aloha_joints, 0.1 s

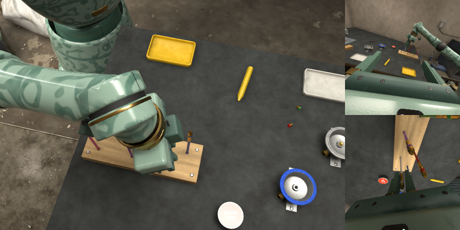R joints 122 19 -76 50 132 -115 10, 732 -146 107, 14 25 -96, -88 48 -1, 14. L joints -47 72 100 141 141 -36 173, 455 259 241, 67 -74 -10, -74 -67 6, 110. Torso joints 104. Camera 861 -238 627, -32 24 -92, 60 80 0
[-0.824, 1.263, 1.747, 2.463, 2.455, -0.621, 3.019, 1.00, 2.128, 0.330, -1.329, 0.877, 2.308, -2.015, 0.179, 0.13, 0.104]

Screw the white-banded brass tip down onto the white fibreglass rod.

[-0.824, 1.263, 1.745, 2.463, 2.455, -0.620, 3.018, 1.00, 2.141, 0.344, -1.367, 0.914, 2.291, -1.972, 0.285, 0.13, 0.105]
